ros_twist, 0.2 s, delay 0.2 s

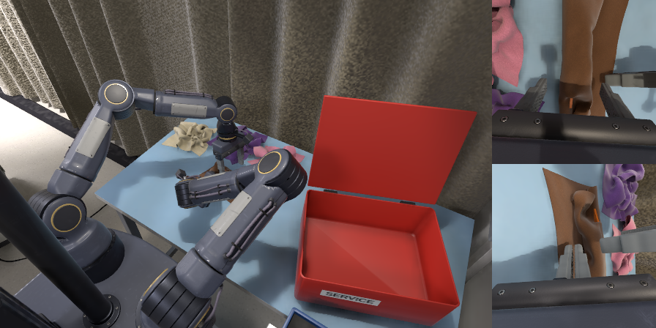R 474 9 29, 73 11 -67, 68 -13 72, 3. L 550 6 65, -11 -16 -98, -98 18 8, 80. Base. Camera -66 -451 868, 59 38 -72, 54 -84 0

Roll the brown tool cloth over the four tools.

right_twist: {linear: {x: -0.005, y: 0.002, z: -0.006}, angular: {x: 0.00, y: 0.00, z: 0.00}}
right_gripper: {position: 0.000}
left_twist: {linear: {x: -0.001, y: -0.001, z: -0.003}, angular: {x: -0.02, y: -0.05, z: 0.00}}
left_gripper: {position: 0.080}
cmd_vel: {linear: {x: 0.000, y: 0.000}, angular: {z: 0.00}}
